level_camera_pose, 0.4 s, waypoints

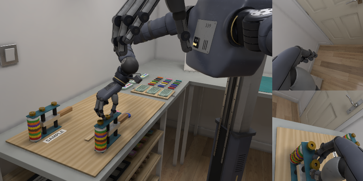R -99 427 851, 0 100 0, -87 0 -49, 19, tips 14 30 125, 23 65 126, 6 63 125, -10 43 56, -22 42 51. L 32 61 379, 0 100 0, 96 0 29, 96, tips 15 12 123, 21 -106 124, 4 -106 125, -13 -107 122, -28 -104 102. Camera 1423, 1 35 94, 100 -4 0
R475607463500600500413500451019t500500500i500500500m500500500r500500500l500500500 L508515345500600500596500529096t500500500i500500500m500500500r500500500l500500500

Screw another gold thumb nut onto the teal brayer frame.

R475607463500600500413500451031t500493500i500507500m500507500r500499502l500499501
